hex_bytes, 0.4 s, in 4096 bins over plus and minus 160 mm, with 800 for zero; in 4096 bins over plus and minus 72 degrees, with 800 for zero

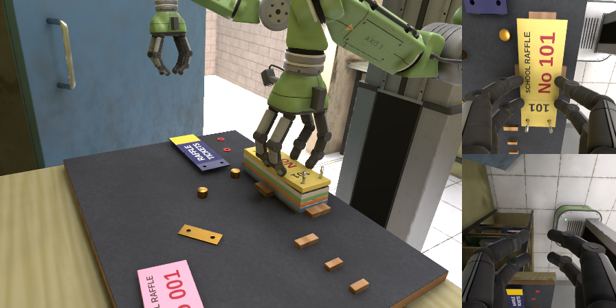R -154 219 979, 7 99 -12, 83 0 55, 23, tips 18 -20 147, 18 20 147, -18 20 147, -18 -20 147. L 112 259 527, -1 100 0, 86 1 51, 41, tips 19 28 146, 18 -29 146, -18 -29 146, -18 31 146. Base. Camera 1235, 2 43 90, 100 -6 0

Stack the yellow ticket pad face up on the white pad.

800800800800800800D138008008008008008008008008008008008008008008008008008008B080091183380069E84580069984380095F847800800800
